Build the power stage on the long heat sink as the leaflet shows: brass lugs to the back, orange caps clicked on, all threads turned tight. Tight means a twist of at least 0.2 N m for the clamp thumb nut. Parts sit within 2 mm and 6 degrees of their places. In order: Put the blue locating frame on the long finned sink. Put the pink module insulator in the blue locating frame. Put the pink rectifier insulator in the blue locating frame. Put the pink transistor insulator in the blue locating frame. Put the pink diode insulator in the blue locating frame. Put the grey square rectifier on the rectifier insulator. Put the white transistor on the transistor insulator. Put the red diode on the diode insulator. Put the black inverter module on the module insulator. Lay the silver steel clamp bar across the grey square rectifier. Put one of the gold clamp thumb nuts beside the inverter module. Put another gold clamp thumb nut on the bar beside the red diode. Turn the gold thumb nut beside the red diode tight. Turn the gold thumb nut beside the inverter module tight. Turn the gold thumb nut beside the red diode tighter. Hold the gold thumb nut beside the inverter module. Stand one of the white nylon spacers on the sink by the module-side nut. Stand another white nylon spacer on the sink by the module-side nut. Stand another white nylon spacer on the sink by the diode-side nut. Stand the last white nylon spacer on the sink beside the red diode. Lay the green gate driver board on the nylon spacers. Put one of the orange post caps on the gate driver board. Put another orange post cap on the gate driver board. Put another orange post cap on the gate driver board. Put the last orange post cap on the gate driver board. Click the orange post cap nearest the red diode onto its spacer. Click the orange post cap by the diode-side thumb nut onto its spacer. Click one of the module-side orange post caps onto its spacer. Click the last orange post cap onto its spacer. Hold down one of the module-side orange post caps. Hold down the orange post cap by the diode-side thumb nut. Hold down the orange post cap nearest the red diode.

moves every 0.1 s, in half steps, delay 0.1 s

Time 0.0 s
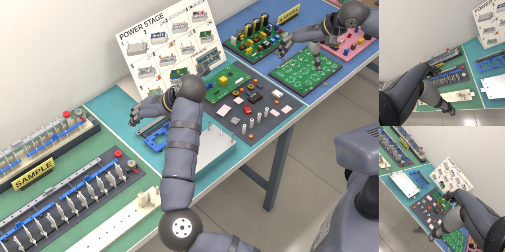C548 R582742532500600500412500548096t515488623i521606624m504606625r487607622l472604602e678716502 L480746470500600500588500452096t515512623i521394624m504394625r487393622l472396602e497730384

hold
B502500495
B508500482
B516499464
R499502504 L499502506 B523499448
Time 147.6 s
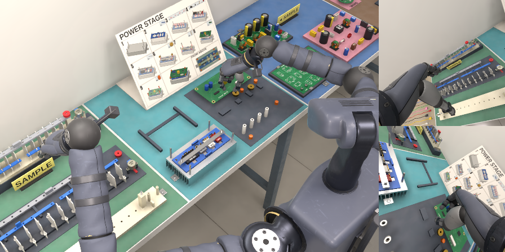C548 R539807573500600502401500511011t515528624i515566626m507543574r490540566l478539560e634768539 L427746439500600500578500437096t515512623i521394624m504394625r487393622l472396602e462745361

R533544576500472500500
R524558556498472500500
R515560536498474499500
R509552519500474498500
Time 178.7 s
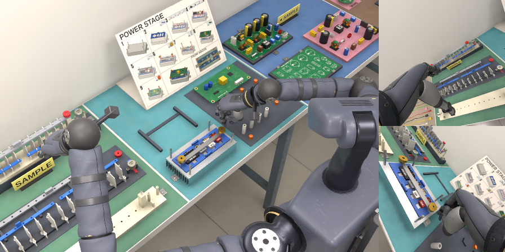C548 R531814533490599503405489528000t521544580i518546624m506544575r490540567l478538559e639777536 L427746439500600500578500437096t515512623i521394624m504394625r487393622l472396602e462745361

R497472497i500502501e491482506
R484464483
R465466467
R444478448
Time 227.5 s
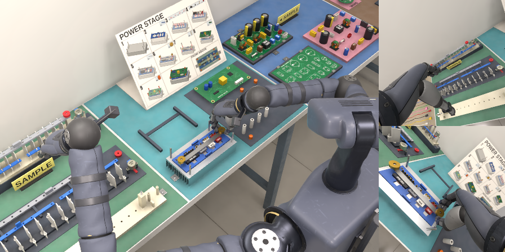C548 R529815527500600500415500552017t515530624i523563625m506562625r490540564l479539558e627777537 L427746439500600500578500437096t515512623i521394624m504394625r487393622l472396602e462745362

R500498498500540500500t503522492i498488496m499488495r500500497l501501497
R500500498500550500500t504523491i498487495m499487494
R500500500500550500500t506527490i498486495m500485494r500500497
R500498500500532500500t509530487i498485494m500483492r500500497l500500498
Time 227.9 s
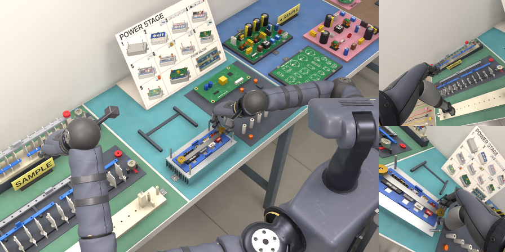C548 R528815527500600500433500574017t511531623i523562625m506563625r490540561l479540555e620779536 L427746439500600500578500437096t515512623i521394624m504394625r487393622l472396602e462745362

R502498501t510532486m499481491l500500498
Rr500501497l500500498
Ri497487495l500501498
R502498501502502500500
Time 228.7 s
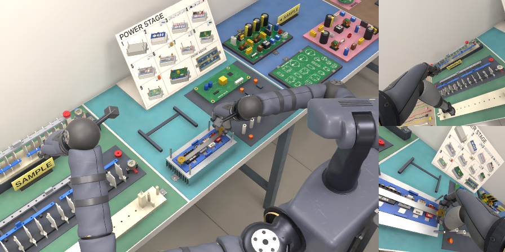C548 R528815526500600500449500586015t514532623i523560624m505564626r490541556l478541551e615781535 L427746439500600500578500437096t515512623i521394624m504394625r487393622l472396602e462745362

R505500503500528500500t506530487m500479490r500502500e479500497
R507498502500526498500
R507498502500524498500
R507500502500520500500
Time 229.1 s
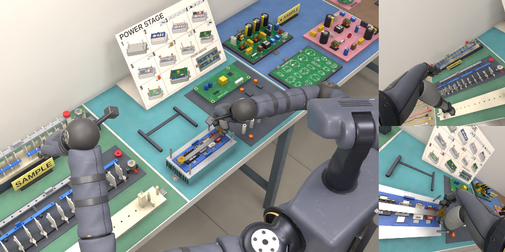C548 R528815526500600500464500593015t512532623i523559624m507565626r490543556l478542551e611781534 L427746439500600500578500437096t515512623i521394624m504394625r487393622l472396602e462745362

R507500502500514500500
Rt510530487i498489496m498478489
hold
hold
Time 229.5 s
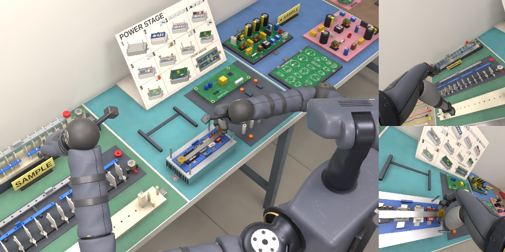C548 R528815526499600500473500596015t512532623i523559624m508565626r490543556l478542550e609782533 L427746439500600500578500437096t515512623i521394624m504394625r487393622l472396602e462745362

Rt505516495i499495498m498488495
Rt499500500i499500500m499500500
Rt499499500i500501500m500501500
Rt500497500i500502500m500502500
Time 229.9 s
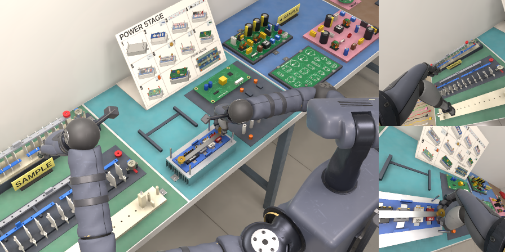C548 R528815526499600500473500596019t512530624i524561625m507567626r490543556l478542550e609782533 L427746439500600500578500437096t515512623i521394624m504394625r487393622l472396602e462745362

Rt500497500i500503500m500503500
R504500501t501495500i499504500m500503500r500499502l500499501
Rt502496500i499505500m500501499r500498506l500499503
Rt503498501i499505500m499500499r500499504l501498506
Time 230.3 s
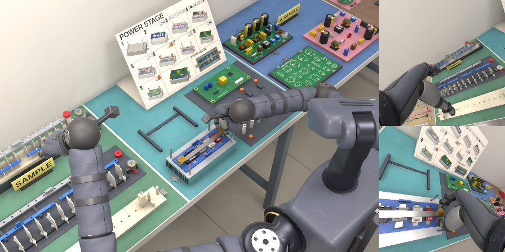C548 R528815527500600500473500596026t512526624i524566625m507570626r490543557l478541551e609782533 L427746440500600500578500437096t515512623i521394624m504394625r487393622l472396602e462745362

R500496500500496500500i500504500m499499499r500497504l500500504
R500492500500488500500i501501501r500498504l500499502
R500484500500480500500r500499505l500500502
R500476500500470500500i500499500
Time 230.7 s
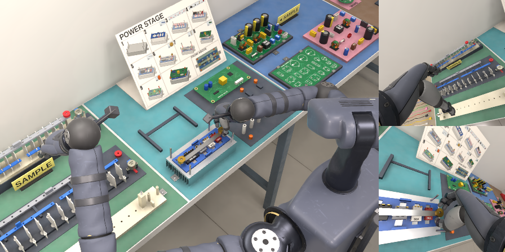C548 R529813527500600500466500594029t515525624i524569626m506569625r490540564l478539556e611781534 L427746439500600500578500437096t515512623i521394624m504394625r487393622l472396602e462745362

R495472497500464500500
R489470488500462500500l500500502
R481474480500462500500
R473484474500462500500e497486503
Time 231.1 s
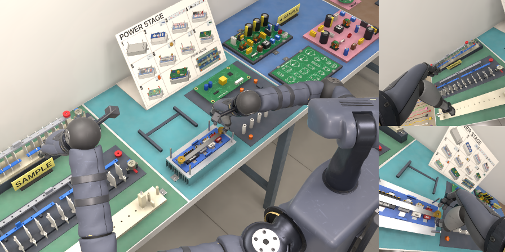C548 R527808525500600500445500583028t515525624i523569625m506569625r490540566l478540558e613778536 L427746439500600500578500437096t515512623i521394624m504394625r487393622l472396602e462745362

R468494471500462500500l501500501e492490502
R468498471500462500500e490494500
R470500470498462500500
R470500470499462502500
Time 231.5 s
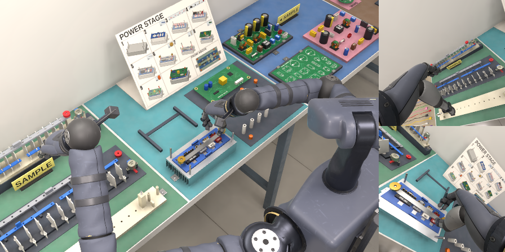C548 R520806518501600500421501562028t515525624i523569625m506569625r490540566l479540559e611776536 L427746439500600500578500437096t515512623i521394624m504394625r487393622l472396602e462745362

R470500470500462502500
R468500471500462500500
R468500471500462500500
R468500471500464500500
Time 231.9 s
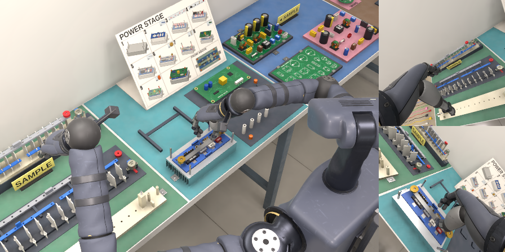C548 R513806512501600500407500537028t515525624i523569625m506569625r490540566l479540559e608776535 L427746439500600500578500437096t515512623i521394624m504394625r487393622l472396602e462745362

R470500470498464500500
R470500470498462500500
R470498470500462502500
R470498470500462502500
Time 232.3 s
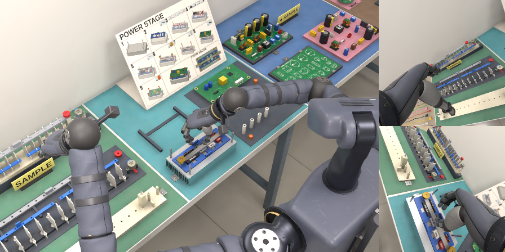C548 R506806506500600500401500511028t515525624i523569625m506569625r490540566l479540559e603776534 L427746439500600500578500437096t515512623i521394624m504394625r487393622l472396602e462745362

R468500471500462500500
R468500471500462500500
R470500470498462500500e469490491
R473502474498464500500e471492491
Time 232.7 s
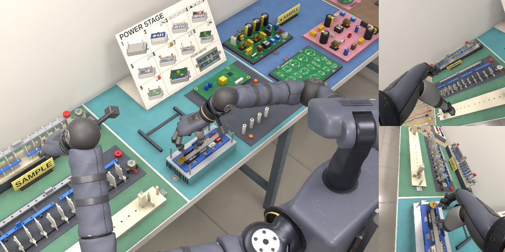C548 R500806499501600500402501482028t515525624i523569625m506569625r490540566l479540559e596775532 L427746439500600500578500437096t515512623i521394624m504394625r487393622l472396602e462745362

R476504479500464502500
R481508482500462502500
R487510487500462500500
R494512493500462500500
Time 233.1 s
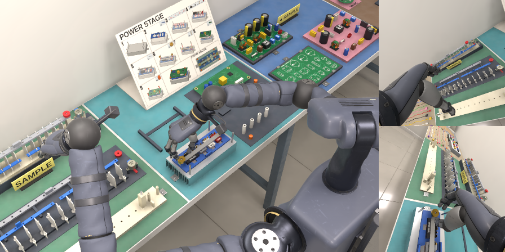C548 R496808495500600500409500459028t515525624i523569625m506569625r490540566l479540559e592775530 L427746439500600500578500437096t515512623i521394624m504394625r487393622l472396602e462745362

R500508498500470500500
R500504500
hold
R500500500500500500500
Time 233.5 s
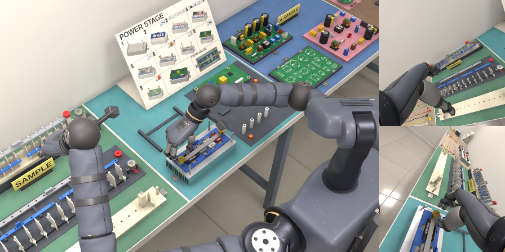C548 R495809495500600500417500445028t515525624i523569625m506569625r490540566l479540559e589775528 L427746439500600500578500437096t515512623i521394624m504394625r487393622l472396602e462745362

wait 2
R502512500
R502522500
R502524501
R500518502
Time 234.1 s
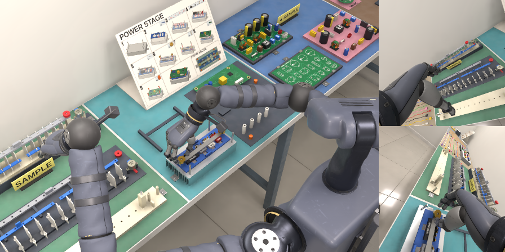C548 R495812495500600500417500445028t515525624i523569625m506569625r490540566l479540559e590777528 L427746439500600500578500437096t515512623i521394624m504394625r487393622l472396602e462745362

R500512502
R502508500
R502504500
hold
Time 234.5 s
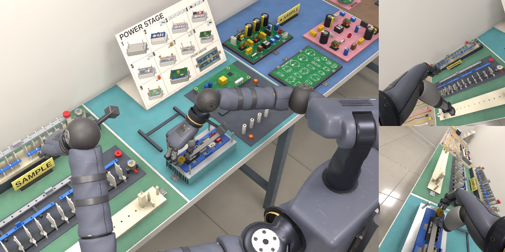C548 R495815495500600500417500445028t515525624i523569625m506569625r490540566l479540559e590778528 L427746439500600500578500437096t515512623i521394624m504394625r487393622l472396602e462745362

R500500500
hold
Rt500505500i500497500m500496500
Ri500496500
Rt500505500i500496500m500496500
Rt500505500i500496500m500496500
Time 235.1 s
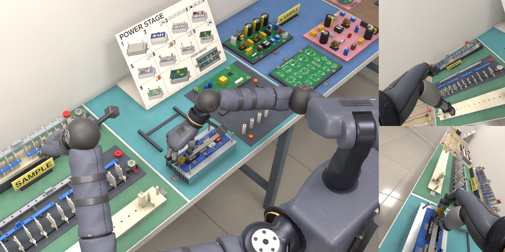C548 R495815495500600500417500445023t515529625i523566625m506566625r490540566l479540559e590778528 L427746439500600500578500437096t515512623i521394624m504394625r487393622l472396602e462745362

Rt500499500i500496500m500501500
Rt500502500i501500500m500499500
Rt501515495i499495498m500494497r500500499l500500499
Rt503527490i498489496m499488495r500500497l500500497
R500500500500506502500t503526490m499488495
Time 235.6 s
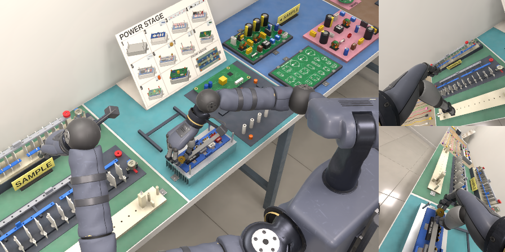C548 R495815495500600500417500445017t515532624i524563625m506564625r490540565l479540558e590778528 L427746439500600500578500437096t515512623i521394624m504394625r487393622l472396602e462745362

R500500498500540502500i498489497r500500497e512536491
R500500498500578500500t503528488i498487495m500486494r500500497l501501498e510572473
R498500500500602500500t504532486i498486495m500484493l501501498e500568467
R499500502500604500500t507533485m499482492r500500497l501501498
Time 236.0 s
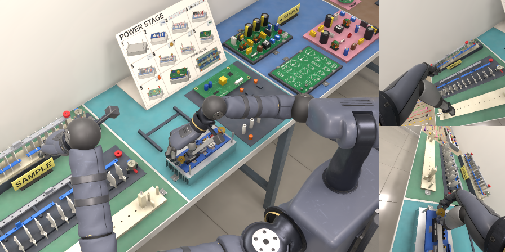C548 R496815494500600500401500488015t510533623i524561624m506565625r490540561l479540555e592789524 L427746439500600500578500437096t515512623i521394624m504394625r487393622l472396602e462745361

R497498505500570502500t511532486m499481492r500500497l500500498
R498498507502530501500l500500498
Rt518532486r500501497l500500498
hold
